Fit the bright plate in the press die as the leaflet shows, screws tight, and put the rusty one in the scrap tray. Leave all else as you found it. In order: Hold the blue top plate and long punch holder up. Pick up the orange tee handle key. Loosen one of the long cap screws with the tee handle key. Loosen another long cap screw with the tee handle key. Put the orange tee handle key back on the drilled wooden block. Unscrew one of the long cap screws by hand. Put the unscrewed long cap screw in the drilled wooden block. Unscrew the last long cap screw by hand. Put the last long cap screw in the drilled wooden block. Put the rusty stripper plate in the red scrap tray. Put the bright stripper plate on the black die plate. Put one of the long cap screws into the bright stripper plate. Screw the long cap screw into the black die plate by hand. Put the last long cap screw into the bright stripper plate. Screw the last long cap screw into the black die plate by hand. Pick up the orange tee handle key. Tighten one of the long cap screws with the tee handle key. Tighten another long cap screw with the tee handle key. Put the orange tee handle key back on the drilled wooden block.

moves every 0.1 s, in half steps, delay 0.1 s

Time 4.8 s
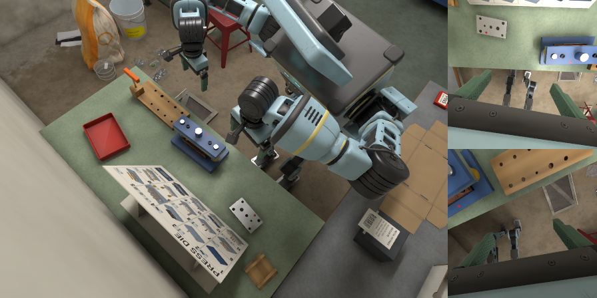C564 R483700418500600500440500580110e481659494 L526680341501600500440501580110e591640305

hold
R500494500e496508498 L500494500e494508497
R500482500e490518493 L501482501e488516492
R500468500e488516490 L501468501e482512492
R500456500499500501500e491506487 L500454500499500501500e483500497
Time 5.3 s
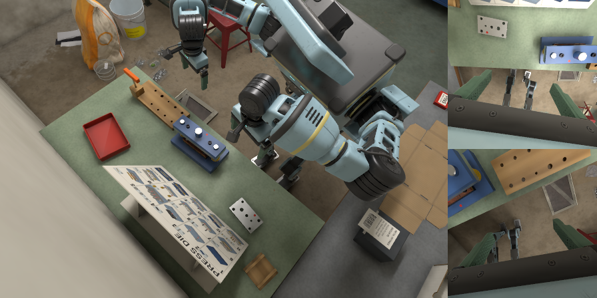C564 R483696418500600499440500580110e479662493 L526676342501600500440500580110e589643304

R500446500e492498483 L500446500e484490501
R501448501e494490484 L500450500e487484504
R499454501e498482489 L500454500e493478504
R500458500e499478490 L500458500e494474505
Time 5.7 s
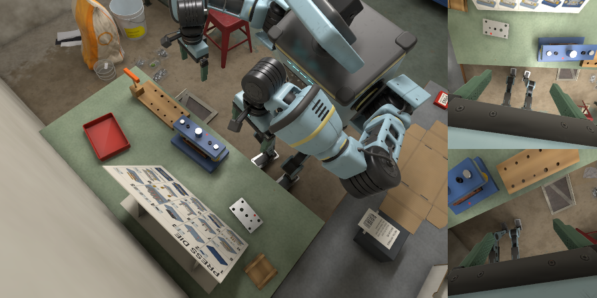C564 R483684418499600499440501580110e478660490 L526664342500600499440501580110e586639304

R500460500501500501500e500478489 L500458500e497474506
R500462500e502480490 L501462499e497476506
R500462500e502484490 L500464500e497478506
R500468500e505480493 L500470500e497480506
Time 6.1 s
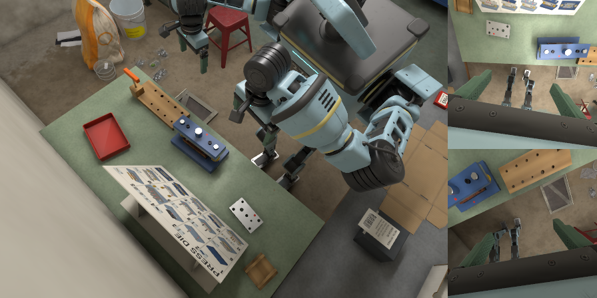C564 R483676418498600499440500580110e478656488 L526656341500600499440501580110e586634305

R500484500501500499500e506480500 L499484499501500499500e498486504
R499500499 L499498499e500498500
L499504499
hold
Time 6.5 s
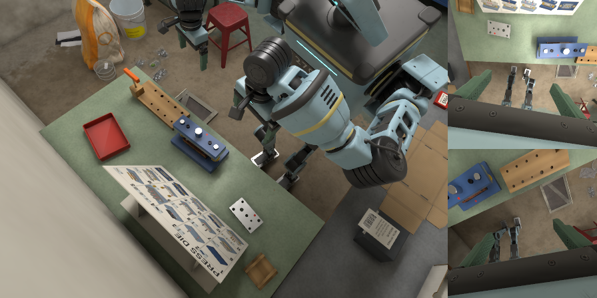C564 R483674418499600500440500580110e479653488 L526654341501600500440500580110e585632306

R500496500500500500500
hold
R500498500 B502500501
B512499507
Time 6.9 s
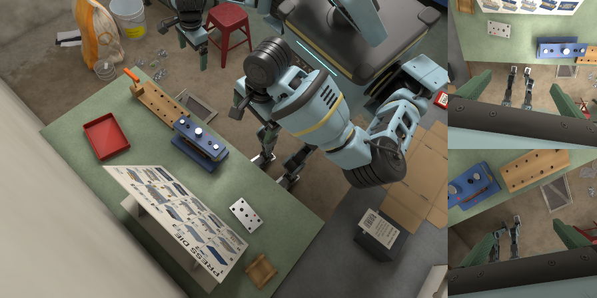C564 R483674417499600500440500580110e479653487 L526653341501600500440500580110e585632306

L497500500 B527498517
R493502495 B542497526
L489506491 B550497530
B550497530
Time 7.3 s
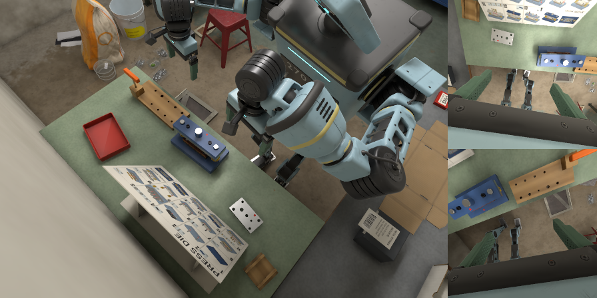C564 R470674400499600500434500575110e461653469 L518654327501600500434501576110e580632295

B543497526
B529498518
B512499508
hold
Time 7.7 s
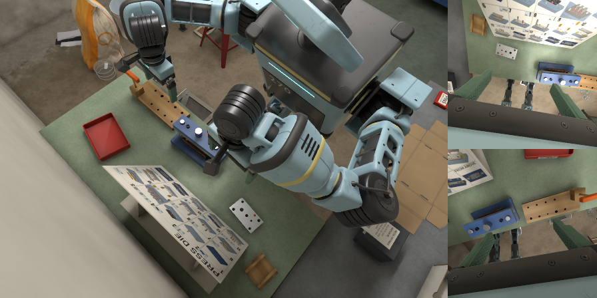C564 R460674383500600500430500571110e448653453 L512654313501600500430500572110e576632286

hold
hold
hold
hold
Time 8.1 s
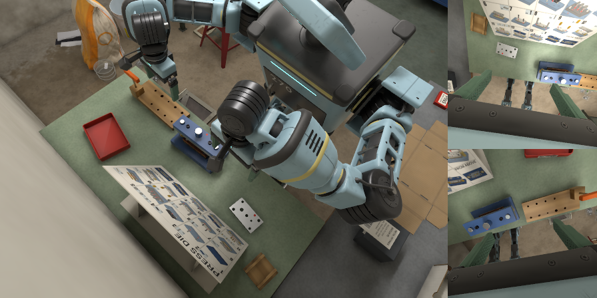C564 R461673385499600500430500571110e448653454 L513653315501600500430500572110e577632287

hold
hold
hold
hold
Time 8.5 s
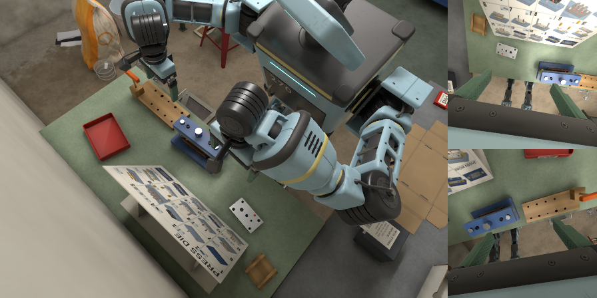C564 R461673385499600500430500571110e448653453 L513653314501600500430500572110e576632287

R491506508500510500460e502492517 L494508508500492500474e501490501
R479514522500522500460e506486538 L491518522500480500500e501480507
R463524542500540500460e510480564 L480532543500462500500e495470513
R448534556500558500460e517482580 L472548558500446500500e488464522
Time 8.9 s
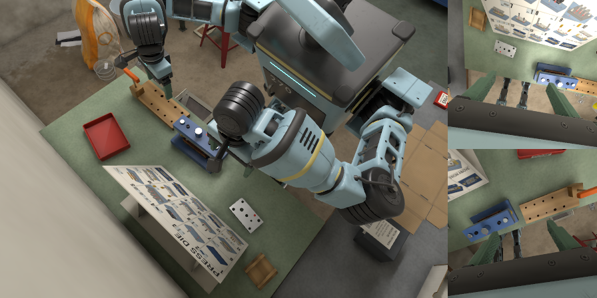C564 R457677389499600500443499582074e450650461 L511658319501600500420501560084e576628288

R438540566500568500461e521496581 L466556567501436501500e474476527
R435544568500570500500 L465560571501432501500e465498527
R435544568500572500500 L465562571501430501500
R435544571500572500500 L466564572500430500500
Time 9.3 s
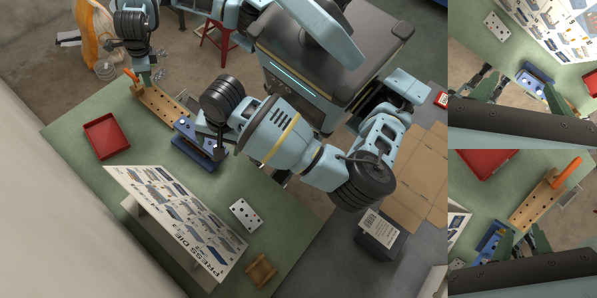C564 R444685402500600500487500599035e453650474 L504669332500600500402500520084e571625293

R435544571500572500500 L465562574500430500500
R435544568501570501500 L463560572501430501500
R440540564501568501500 L465562571501432501500
R445536559500562500500 L466562570501432501500
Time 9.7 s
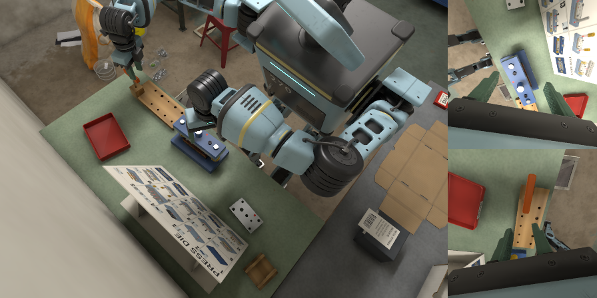C564 R428696419500600500546500589035e460654488 L495685350500600500408500461084e557629305

R457528545499546501500 L468558568501434501500
R474518527500528503500 L469552561500440500500
R488508511501514501500 L479538544500456500500
R497502503 L488522528501472501500
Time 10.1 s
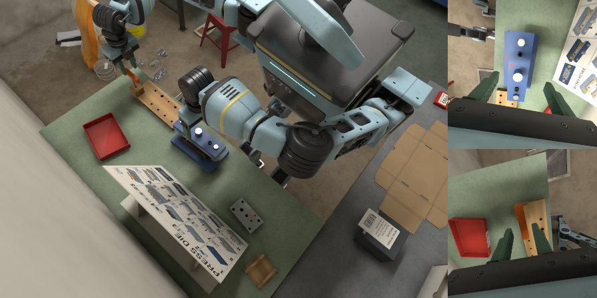C564 R421700426500600500567500574035e462655492 L489696363501600500433500426084e549633315

L495510513501486501500
hold
hold
hold
L500512500
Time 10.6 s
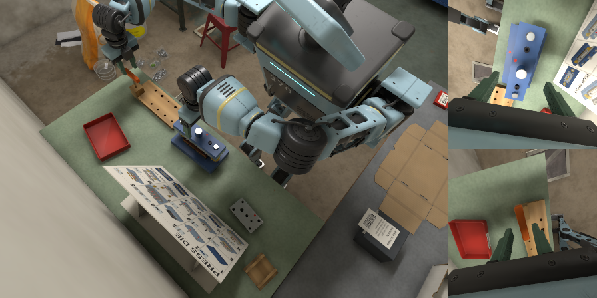C564 R421700426500600500567500574035e462655492 L489697365500600500438500422084e548634316

L500528500500502500500
L501550501
L500564503500502500500
L500566503
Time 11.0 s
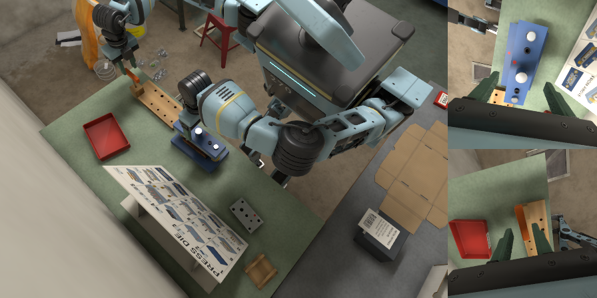C564 R421700426500600500567500574035e462654492 L489703365500600500437500422084e547637316

L500556500
L500544500
L500532500
L500516500
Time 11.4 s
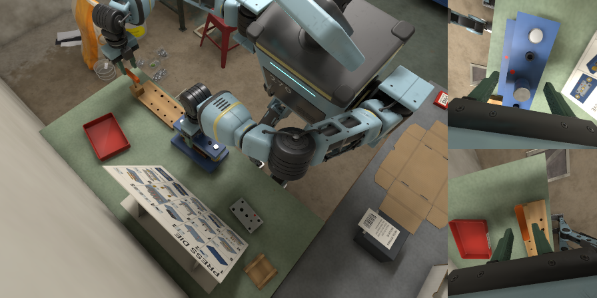C564 R421700426500600500567500574035e462655492 L489716365500600500437500423084e546644316

hold
hold
L500500500500500500460
L500500500500500500460
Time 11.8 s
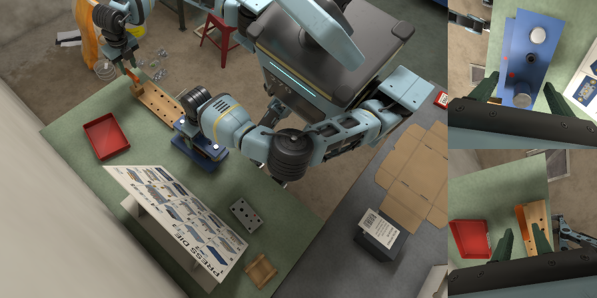C564 R421700426500600500567500574035e462654492 L489718366500600500437500423083e546645316

L500500500500500500460
L500500500500500500460
L500500500500500500490
L500500500500500500490
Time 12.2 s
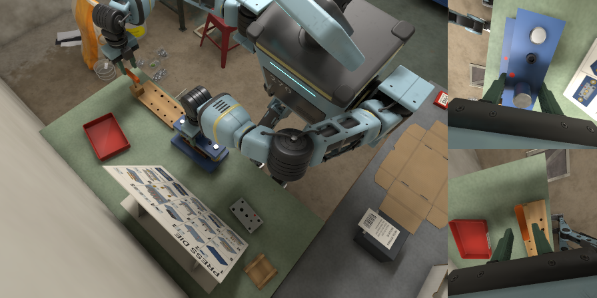C564 R421700426500600500567500574035e462654492 L489718366500600500437500423056e546645316

L500500500500500500490
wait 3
L500496500
L500492500
L500482500
L500470500
L500460500
L499452501
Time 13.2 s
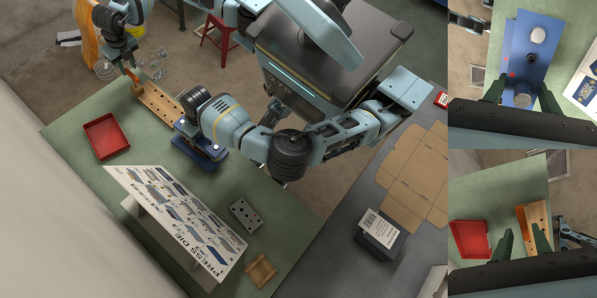C564 R421700426500600500567500574035e462655492 L489716365501600500437500423056e546644316

L501460501
L500452500
hold
hold
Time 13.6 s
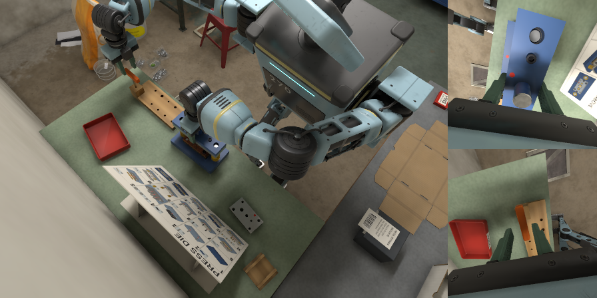C564 R421700426500600500567500574035e462654492 L488710365500600500437500423056e546641316

hold
hold
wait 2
L503482503
hold
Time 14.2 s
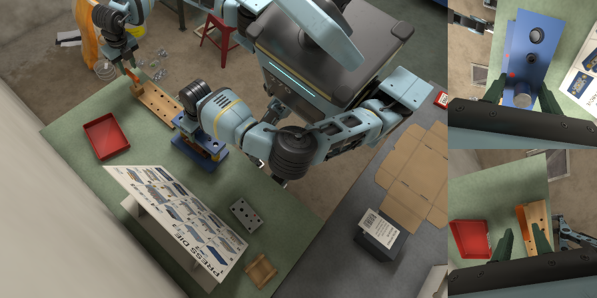C564 R421700426500600500567500574035e462654492 L489711365500600500437500423056e546641316

L503482503
hold
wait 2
L501472501
L501460501
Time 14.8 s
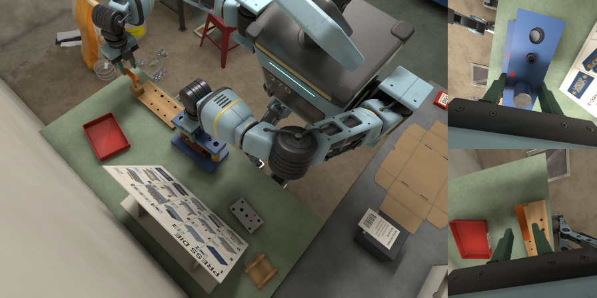C564 R421700426500600500567500574035e462655492 L489710366500600500437500423056e546641316

L503442500
L507430499
L523428492
L540436482
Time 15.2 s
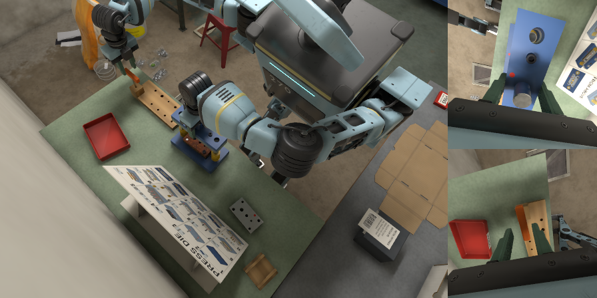C564 R421700426500600500567500574035e462654492 L491700365500600500437500423056e549636314

R503498500 L562450467
L579462456
L587472449
L587476447
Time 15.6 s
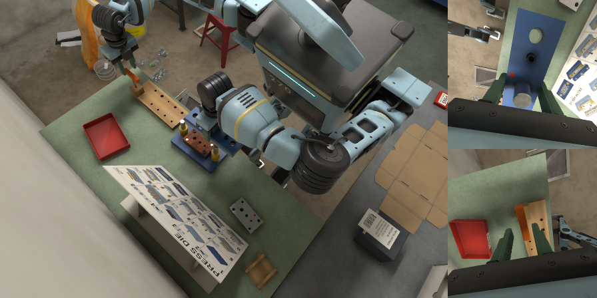C564 R421700426500600500567500574035e462655492 L504695357500600500437500423056e556632305

L584484447e573492435
L584488444e577490442
L583492442e583492445
Re500502500 L581494441e585500448
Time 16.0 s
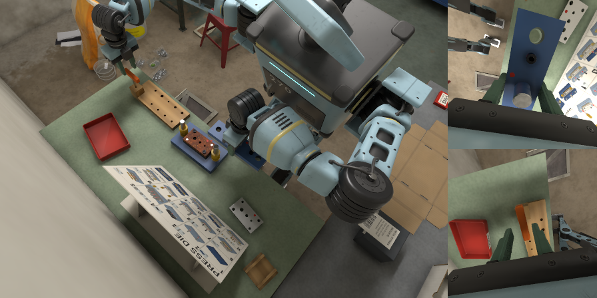C564 R421700426500600500567500574035e462655492 L525696343500600500437500423056e577631287

L580494439e594496454
L579498438e599498460
Re499494501 L577500436e600516464
L576502435e604524469
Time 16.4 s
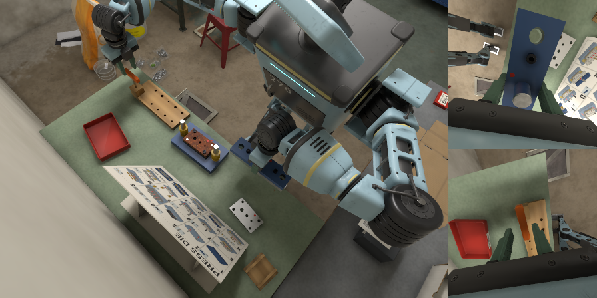C564 R421701426500600500567500574035e462654492 L543699329500600501437501423056e599634277

L573502432499500501500e608520479
L576506432e615522486
L573504432e616522496
L572506431e615522503
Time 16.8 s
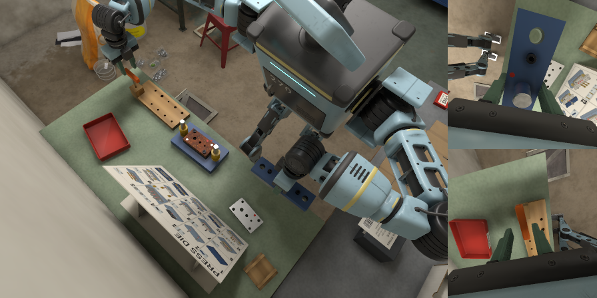C564 R421700426500600500567500574035e462654492 L557702316499600500436500423056e617638273

L571508429e611524511
L568508429e608526522
L566510427e598532529
L565514426e591528533
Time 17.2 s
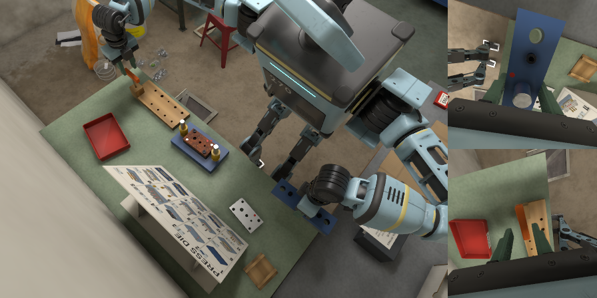C564 R421700426500600500567500574035e462654492 L574709298499600501436500423056e648647277

L562518426e579524536
L556518431e564522534
L545516442e546516526
L533516456e528510518
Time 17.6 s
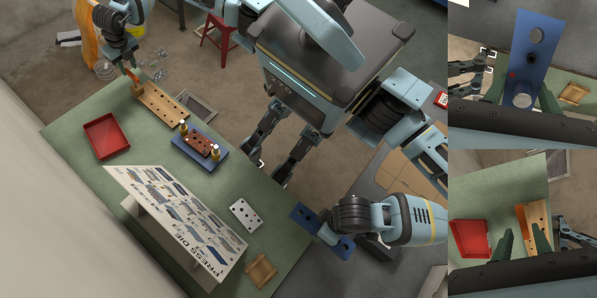C564 R422700425500600500567500574035e462654492 L587717283500600501436501423056e663653284

L518508472497500500500
L508500488
L500490497
hold
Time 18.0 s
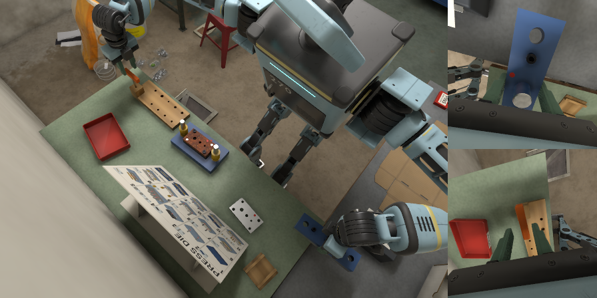C564 R421700425500600500567500574035e462654492 L590721279500600500437500423056e666654285

hold
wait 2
L496482504
hold
hold
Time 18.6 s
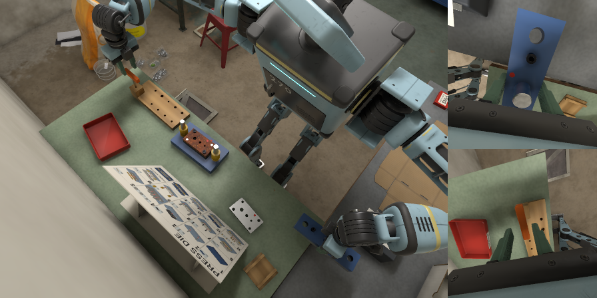C564 R421700426500600500567500574035e462654492 L589721279500600500436500423056e665654285

hold
R500508503
R500520503
R500534506
R500546506
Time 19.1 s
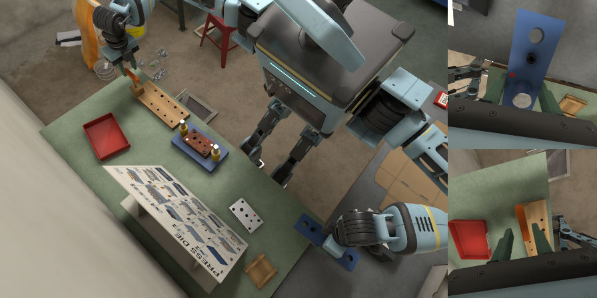C564 R421703425500600500567500574035e462655492 L589721279500600500436500423056e665654285

R501552504
R500550503
R500538503
R500524503
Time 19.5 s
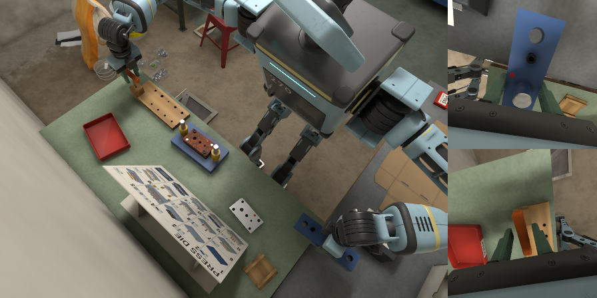C564 R421714426500600500567500574035e462656492 L589721279500600500436500423056e665654285

R500512503
hold
hold
R500500503500500500465
hold
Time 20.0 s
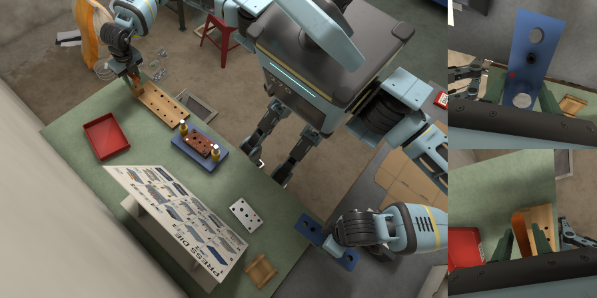C564 R421716426500600500567500574035e462656492 L589721279500600500436500423056e665654285

hold
hold
hold
hold
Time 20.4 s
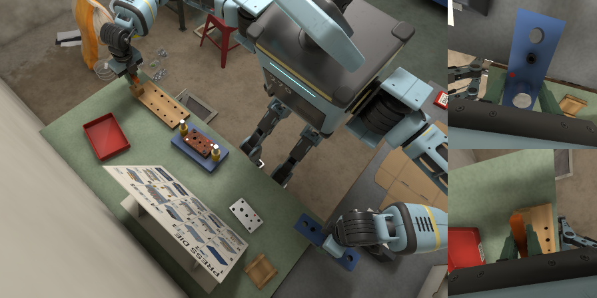C564 R421716426500600501567500574015e462657492 L589721279500600500436500423056e665654285

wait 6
R501500504
hold
R500500506
hold
hold
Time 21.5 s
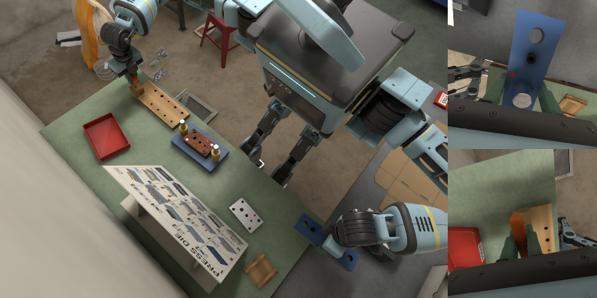C564 R421716426500600500567500574015e462656492 L589721279500600500436500423056e665654285

R501484504
R501466504500504500500
R500448503500512500500
R500436503500524500500
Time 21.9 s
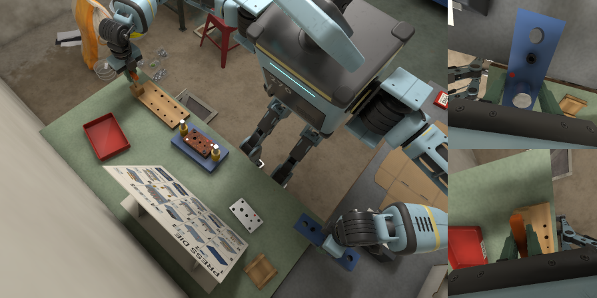C564 R421709426500600500570500571015e463656493 L589721279500600500436500423056e665654285

R500428500500540500500
R503426497500552500500
R515432486500556500500
R532444470500558500500
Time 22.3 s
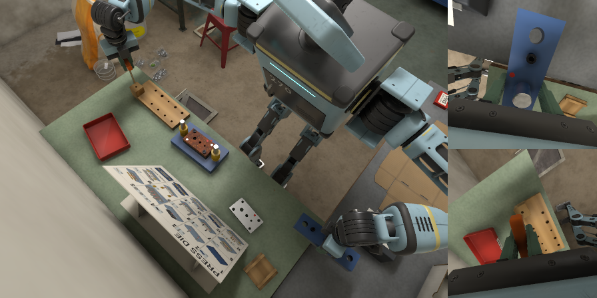C564 R423694425500600500591500542015e461654491 L589721279500600500436500423056e665654285

R554456450500558500500
R568464435500558500500
R575474428500558500500e476486457
R576480426500558500500
